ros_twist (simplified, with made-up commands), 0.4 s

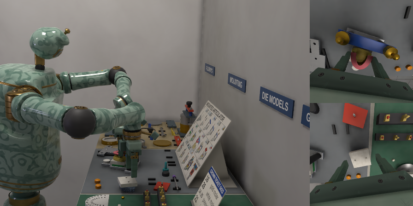R 453 -217 932, 0 0 -100, 21 -98 0, 80. L 419 13 927, 0 0 -100, -24 -97 0, 61. Base. Camera 441 -1476 1426, 7 98 -19, 100 -7 3

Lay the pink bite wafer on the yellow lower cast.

right_twist: {linear: {x: 0.000, y: 0.000, z: 0.000}, angular: {x: 0.00, y: 0.00, z: 0.00}}
right_gripper: {position: 0.080}
left_twist: {linear: {x: -0.001, y: 0.002, z: -0.012}, angular: {x: 0.01, y: 0.00, z: 0.00}}
left_gripper: {position: 0.057}
cmd_vel: {linear: {x: 0.000, y: 0.000}, angular: {z: 0.000}}
